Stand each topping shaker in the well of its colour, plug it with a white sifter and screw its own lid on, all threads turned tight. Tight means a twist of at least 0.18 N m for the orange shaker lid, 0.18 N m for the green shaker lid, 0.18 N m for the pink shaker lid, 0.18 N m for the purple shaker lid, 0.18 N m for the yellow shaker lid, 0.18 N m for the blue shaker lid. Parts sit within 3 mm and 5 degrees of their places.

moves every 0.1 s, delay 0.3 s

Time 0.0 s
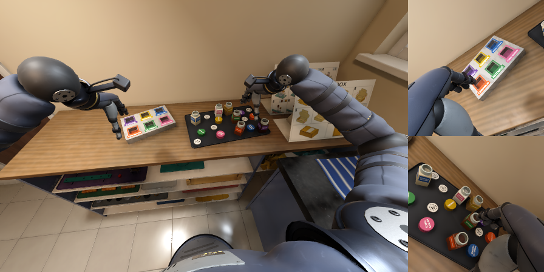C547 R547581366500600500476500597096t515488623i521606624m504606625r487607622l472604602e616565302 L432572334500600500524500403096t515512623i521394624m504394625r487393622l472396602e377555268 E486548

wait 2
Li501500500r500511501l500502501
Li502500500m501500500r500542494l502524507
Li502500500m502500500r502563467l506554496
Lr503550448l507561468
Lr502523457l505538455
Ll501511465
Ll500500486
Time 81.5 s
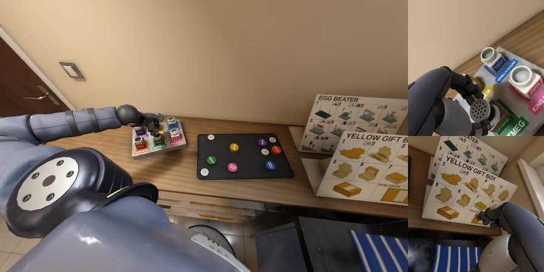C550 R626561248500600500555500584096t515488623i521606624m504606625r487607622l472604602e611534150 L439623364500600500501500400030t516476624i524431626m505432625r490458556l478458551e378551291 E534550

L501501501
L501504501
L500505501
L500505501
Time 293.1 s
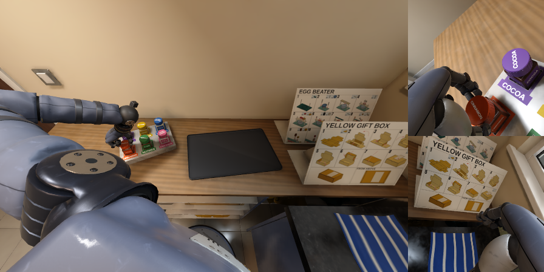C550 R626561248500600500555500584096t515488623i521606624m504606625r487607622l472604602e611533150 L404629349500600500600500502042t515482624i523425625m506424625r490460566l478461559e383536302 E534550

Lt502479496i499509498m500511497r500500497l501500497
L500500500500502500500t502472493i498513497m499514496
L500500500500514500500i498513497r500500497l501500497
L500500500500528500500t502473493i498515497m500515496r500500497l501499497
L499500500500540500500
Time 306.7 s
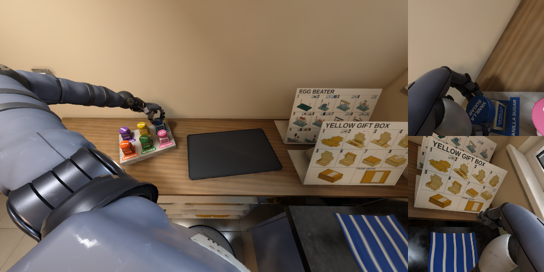C550 R626561248500600500555500584096t515488623i521606624m504606625r487607622l472604602e611533150 L436630390500600500446500416038t515480624i524428625m507427625r490460563l479461557e392533315 E534550

L500500499500520500500t499473493i498515497m500513496l500500498
L501500499500513500500t498472492i498516496m500514496r500499497l500499498
Ll500499498
Lt495472492
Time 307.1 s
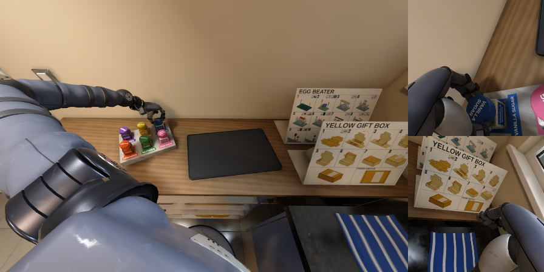C550 R626561248500600500555500584096t515488623i521606624m504606625r487607622l472604602e611533150 L436630391500600500430500429037t518480624i524427626m505428625r490460560l479460554e389539314 E534550

Lr499499499l500499499
Lt496479495i499512498m501510497r500499499
L500500499t498493499i500504499m500503499r500499500
L500500500t500501500i500499500m500499500r500501501l500501501
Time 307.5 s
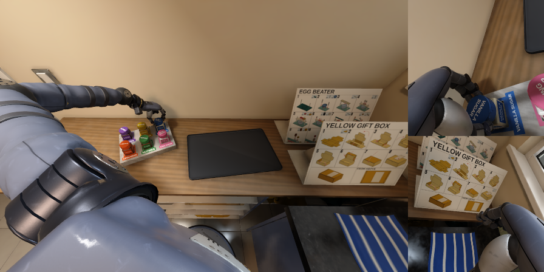C550 R626561248500600500555500584096t515488623i521606624m504606625r487607622l472604602e611533150 L436630391500600500423500436037t519480624i523427626m505429625r490459557l478459552e389541314 E534550

L500500500500500500500t500502500i500498500m500498500
L500498500t500503500i500497500m500497500
L500490499500499500500t500504500i500496500m500496500
L499481498500498500500t498511500i500489500m501488500r500500502l501501502
L496472495500496500500t496518500i500483500m501481500r500499505l501502503
L494467490500494500500l501501505
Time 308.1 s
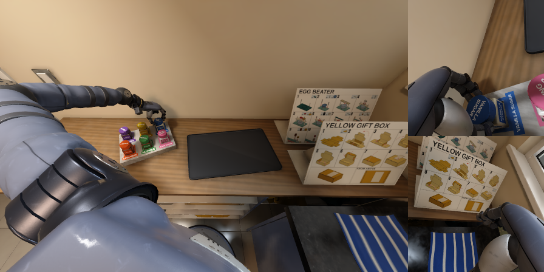C550 R626562248500600500555500584096t515488623i521606624m504606625r487607622l472604602e611533150 L435629391500600500423500436042t520482625i523424626m505426626r490459558l478459552e389541314 E534550

L491466485500493500500i500492499r500500503
L488469480500493500500t498502499r500500502l500500503
L483472475500493500500r500500502
L480475471500493500500t499500500r500500502l500500502e496470466
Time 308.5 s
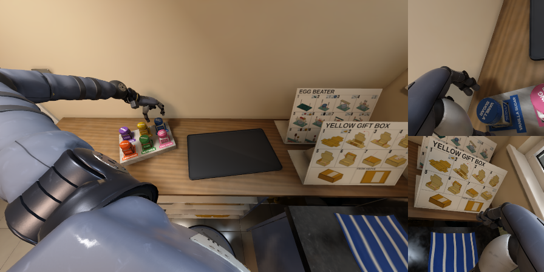C550 R626561248500600500555500584096t515488623i521606624m504606625r487607622l472604602e611533149 L434618388500600500427500432075t517498625i523408626m506408626r490459562l479461555e389530310 E534550

L481478470500493499500r500500502
L483482472499493499500
L486486479499494500500r500501501
L490490486499496500500
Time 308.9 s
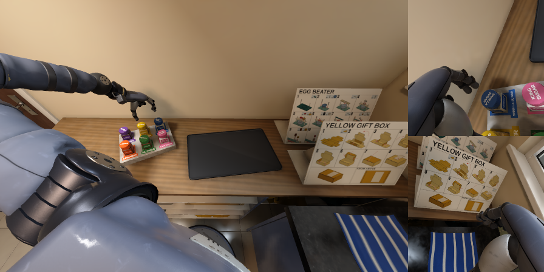C550 R626561248500600500555500584096t515488623i521606624m504606625r487607622l472604602e611533150 L427606378499600501435500424080t515501624i523406625m506406626r490459564l478461559e388514298 E534550

L495495493499498500500m501500500
L499499499
hold
hold
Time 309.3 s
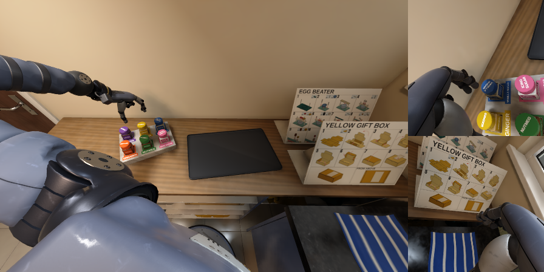C550 R626561248500600500555500584096t515488623i521606624m504606625r487607622l472604602e611533150 L421599368500600500442500419080t515501625i523406625m506406626r490460566l478461559e388506287 E534550

hold
hold
hold
hold
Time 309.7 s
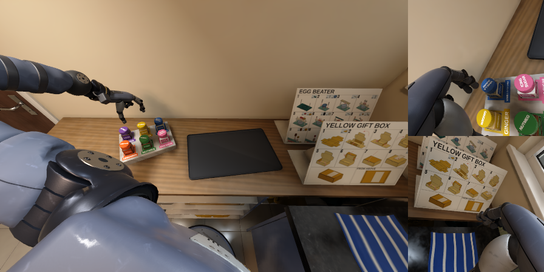C550 R626561248500600500555500584096t515488623i521606624m504606625r487607622l472604602e611533150 L421599367500600500443500418080t515501625i523406625m507406626r490460566l479461559e388505286 E534550

hold
hold
hold
hold
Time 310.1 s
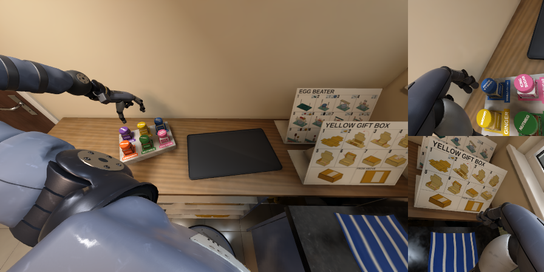C550 R626561248500600500555500584096t515488623i521606624m504606625r487607622l472604602e611533150 L421599368500600500442500418080t515501625i523406625m507406626r490460566l479461559e388505286 E534550

hold
hold
hold
hold
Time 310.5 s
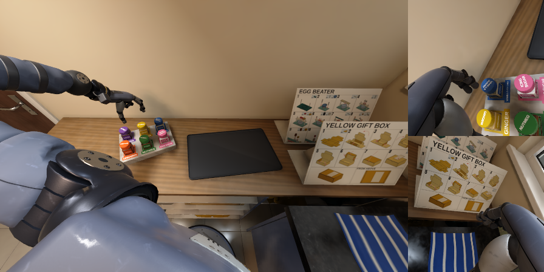C550 R626561248500600500555500584096t515488623i521606624m504606625r487607622l472604602e611533150 L421599367500600500442500418080t515501625i523406625m507406626r490460566l479461559e388505286 E534550

done
